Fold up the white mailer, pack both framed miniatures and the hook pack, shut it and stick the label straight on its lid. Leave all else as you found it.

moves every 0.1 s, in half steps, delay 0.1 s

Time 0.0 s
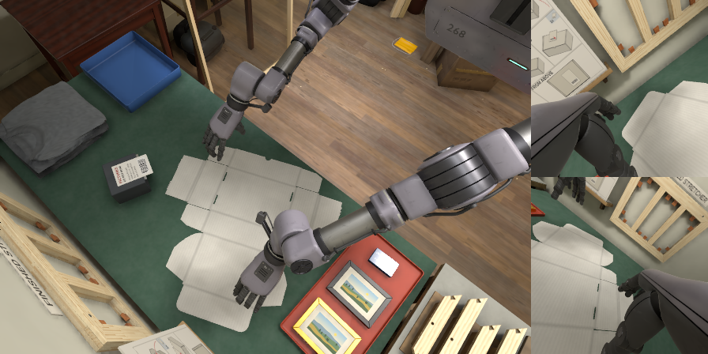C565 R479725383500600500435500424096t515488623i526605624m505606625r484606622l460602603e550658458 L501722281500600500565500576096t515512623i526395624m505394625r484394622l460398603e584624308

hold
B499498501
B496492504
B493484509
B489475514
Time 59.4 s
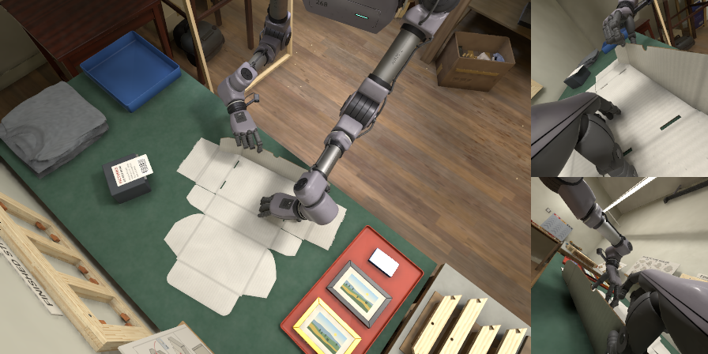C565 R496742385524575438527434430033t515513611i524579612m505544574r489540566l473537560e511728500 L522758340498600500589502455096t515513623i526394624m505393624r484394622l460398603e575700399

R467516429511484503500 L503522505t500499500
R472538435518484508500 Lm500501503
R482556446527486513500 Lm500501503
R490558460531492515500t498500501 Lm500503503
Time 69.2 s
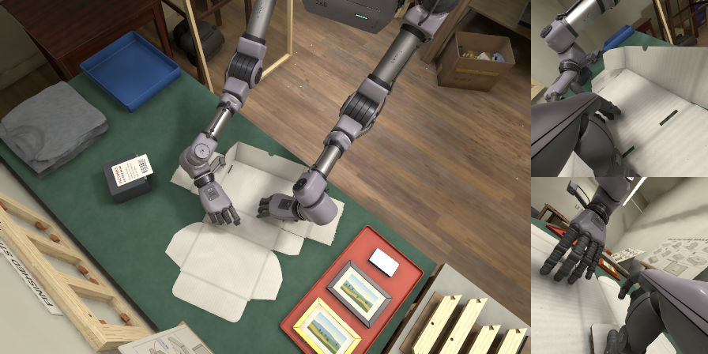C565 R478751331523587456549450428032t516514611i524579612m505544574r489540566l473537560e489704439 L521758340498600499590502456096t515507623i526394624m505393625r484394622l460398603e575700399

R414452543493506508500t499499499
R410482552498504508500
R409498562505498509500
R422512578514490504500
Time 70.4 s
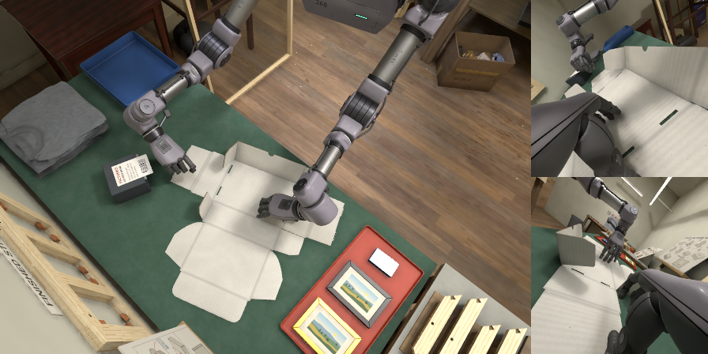C565 R440752375520596480572472436033t515513611i524579612m505544574r489540566l473537560e463703458 L521758340497600499590502456096t516508623i526394624m505394625r484394622l460398603e575700399

hold
R501504506
R502502504
hold
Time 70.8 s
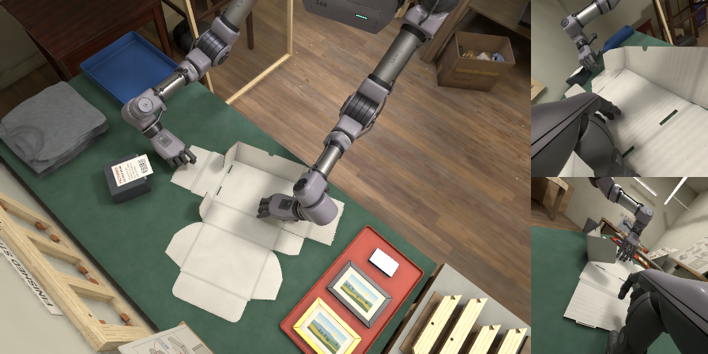C565 R438755383518597486577478441033t515513611i524579612m505544574r489540566l473537560e462703460 L521758340497600499590502456096t516508623i526394624m505393625r484394622l460398603e575700399

hold
Lm500507502
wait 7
Lm500508502
hold
hold
R504518503
R504532503
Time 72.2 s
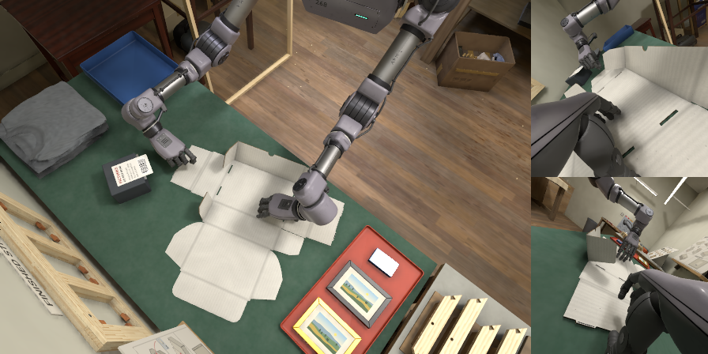C565 R438756383518597486577478441033t515513611i524579612m505544574r489540566l473537560e462703460 L521758340498600499590502456096t516508623i526394624m505394625r484394622l460398603e575700399

R505530504
R505516504
R509508500
R517504498
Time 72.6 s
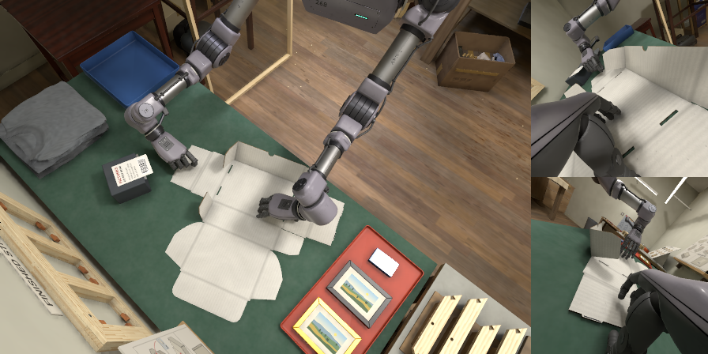C565 R438760383518597486577478441033t515513610i524579612m505544574r489540566l473537560e463703458 L521758340498600499590502456096t516508623i526394624m505394625r484394622l460398603e575700399

R523504497t500500501 Lm500507503
R521502498498500496500
R512498501491500487500
R505494504482500475500
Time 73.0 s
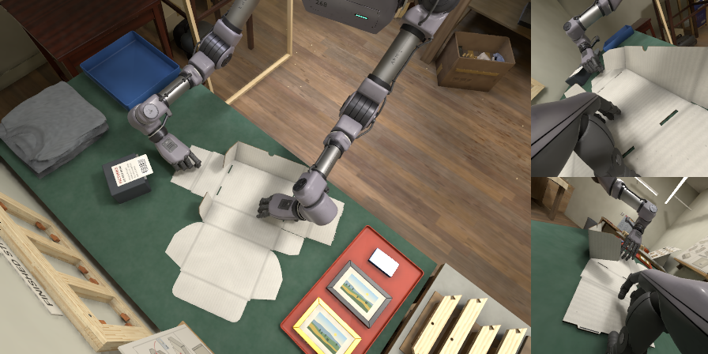C565 R441760381519597485577476441034t515512611i524579612m505544574r489540566l473537560e465705459 L521758340498600499590502456096t516508623i526394624m505394625r484394622l460398603e575700399

R501490506477500469500t501502500
R501484506476500468500
R501476506477500469500
R503470505479500473500t502503499 Lm500506502
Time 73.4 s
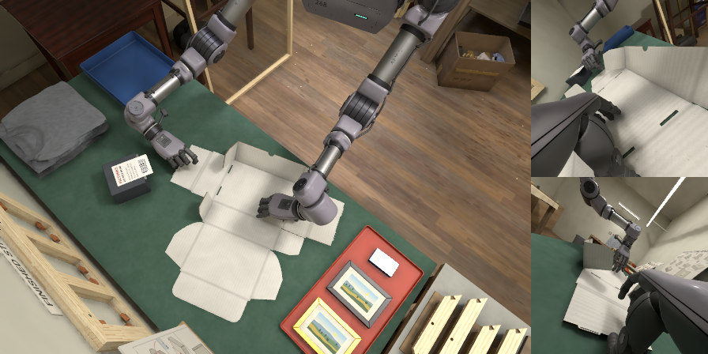C565 R441755382539587470569451447035t514511612i524579612m505544574r489540566l473537560e458698458 L521758340497600499590502456096t516508623i526394624m505394625r484394622l460398603e575700399

R508462502485500481500t502504499
R515454499491500487500t502504499
R520444496495500491500
R530436493496500493500 Lm500505502
